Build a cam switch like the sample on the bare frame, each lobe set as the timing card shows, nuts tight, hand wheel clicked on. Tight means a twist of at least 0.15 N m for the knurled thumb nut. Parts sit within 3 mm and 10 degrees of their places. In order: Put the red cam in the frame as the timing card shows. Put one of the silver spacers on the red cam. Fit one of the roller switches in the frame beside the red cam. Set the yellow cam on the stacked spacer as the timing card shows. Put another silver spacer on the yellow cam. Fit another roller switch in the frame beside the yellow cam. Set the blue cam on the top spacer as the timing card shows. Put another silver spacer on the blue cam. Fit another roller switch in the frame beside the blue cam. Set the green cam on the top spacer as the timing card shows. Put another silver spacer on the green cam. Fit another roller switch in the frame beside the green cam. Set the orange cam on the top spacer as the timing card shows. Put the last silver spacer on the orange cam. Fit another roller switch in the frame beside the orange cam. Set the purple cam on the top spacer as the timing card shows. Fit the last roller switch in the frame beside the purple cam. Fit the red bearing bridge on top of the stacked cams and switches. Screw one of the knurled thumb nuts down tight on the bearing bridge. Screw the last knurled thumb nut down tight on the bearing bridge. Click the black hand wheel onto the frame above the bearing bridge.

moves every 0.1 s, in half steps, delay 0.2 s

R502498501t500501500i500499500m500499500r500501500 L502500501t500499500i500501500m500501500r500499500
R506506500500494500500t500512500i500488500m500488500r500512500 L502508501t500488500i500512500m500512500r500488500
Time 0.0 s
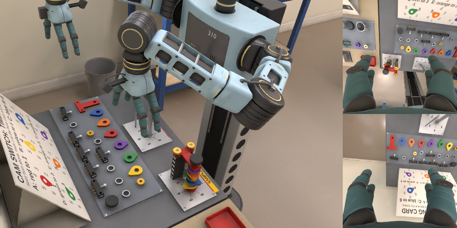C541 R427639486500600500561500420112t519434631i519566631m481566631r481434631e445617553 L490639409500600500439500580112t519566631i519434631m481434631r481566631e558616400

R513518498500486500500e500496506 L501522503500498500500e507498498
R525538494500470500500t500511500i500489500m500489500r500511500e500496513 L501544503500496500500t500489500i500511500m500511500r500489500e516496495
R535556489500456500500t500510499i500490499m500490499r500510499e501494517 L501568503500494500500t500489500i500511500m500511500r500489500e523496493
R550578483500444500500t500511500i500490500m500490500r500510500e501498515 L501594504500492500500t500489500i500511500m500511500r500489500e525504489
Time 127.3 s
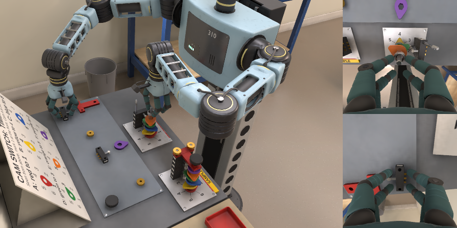C541 R418714492500600500410500457028t519478631i519522631m481522631r481478631e445641562 L503690475501600500448501585021t518518631i519481631m481485630r481515630e541635409

L504510499
L504520499
L504526499
L502524501
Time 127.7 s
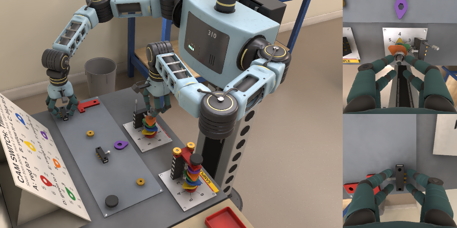C541 R418714492500600500410500457028t519478631i519522631m481522631r481478631e445641562 L503690475501600500448501585021t518518631i519481631m481485630r481515630e541636409

L502516501
hold
hold
hold
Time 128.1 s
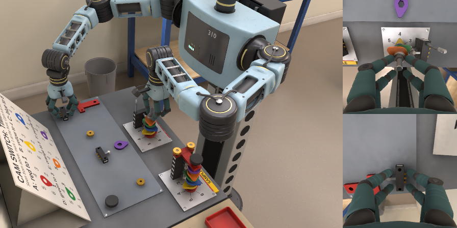C541 R418714492500600500410500457028t519478631i519522631m481522631r481478631e445641562 L503694475501600500448501585021t518518631i519481631m481485630r481515630e541637409

R502502501t500505500i500495500m500495500r500505500 L503498499i500503499
L503494499t500499500i500501500
R504502501t500505500i500495500m500495500r500505500 L503482499t500501500i500499500m500499500r500501500
Rt500505500i500495500m500495500r500505500 L503466499t500503500i500496500m500496500r500504500
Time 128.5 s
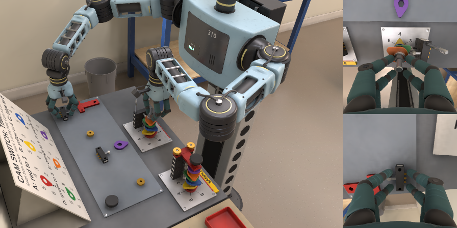C541 R418715493500600500410500457024t519480631i519520631m481520631r481480631e445641562 L503694475501600500448501585021t518518631i519481631m481485630r481515630e541637409

Rt500505500i500495500m500495500r500505500 L502442494t500504500i500496500
Rt500505500i500495500m500495500r500505500 L500422487499498502500i500497500m500495500r500504500
Rt500502499i500496499m500496499r500504499 L495418469500484500500i500499500r500504501e516456482
R503498499t500505497i500491496m500491496r500508496 L490426446500464500500i500501500
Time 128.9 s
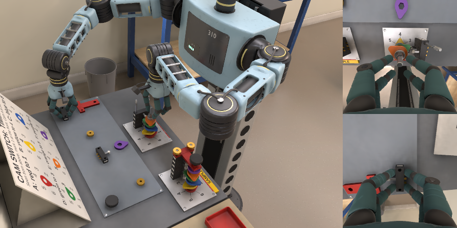C541 R418715493500600500410500457015t519485632i519516632m481516632r481484632e445641562 L503688474501600500448500585028t518521631i519477631m481482631r481518630e542633408

R504490499t500506497i500489495m500489495r500510495 L482444414500436500500m500498501
R509480499 L478464387500412500500
R520464498i500491496 L476480370500396500500r500501500
R533452496500502500500 L474490363500388500500r500501500
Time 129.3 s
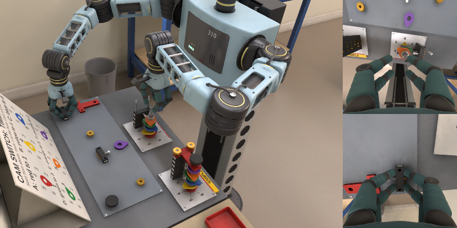C541 R418714493500600500410500457013t519485631i519515631m481515631r481485631e445641562 L501676465500600500429500570029t518522631i519478631m481479631r481521631e549628403

R550438495500510500500 L472496360498384499500
R567430495500522500500 L472502360498384499500
R587422493501542498500 L476506374498386499500
R602416491501558498500 L481512391497390501500
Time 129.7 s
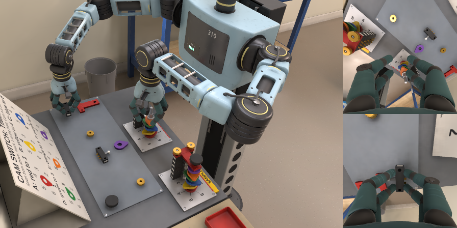C541 R424706492500600500408500460013t519485631i519515631m481514631r481485631e445638565 L496675442500600501401500514028t518522631i519478631m481478631r481522631e559628398

R613414491503568499500 L486516420497408501500
R617414490503572499500 L492520447497430501500
R623420490503574499500 L496514473497458501500
R626424489501576498500 L497508489
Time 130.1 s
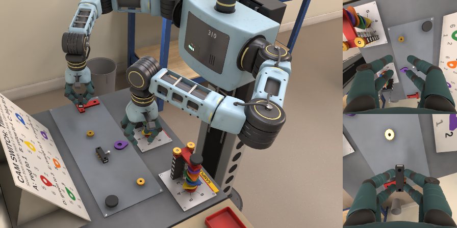C541 R443691490500600500400500496013t519485631i519515631m481514631r481485631e445634567 L492677424500600501412500452028t518522631i519478631m481478632r481522631e564629396

R632434489501576498500
R634442490501576498500e495476452 Le498500499
R638460489501574498500e496478442 L502500501500500500500
R638474489501574498500e498482430 Le498498499
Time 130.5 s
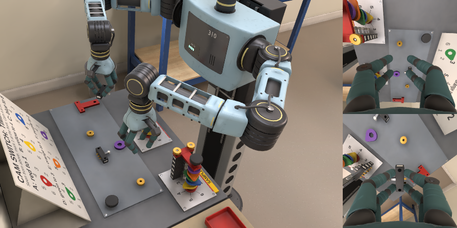C541 R461681489499600500406499533013t519485631i519515631m481514631r481485631e444630562 L492678422499600500417499445028t518522631i519478631m481478632r481522631e564629396

R630488490501574498500e501488427
R613496491501572498500
R586504495501560498500
R560506497501546498500
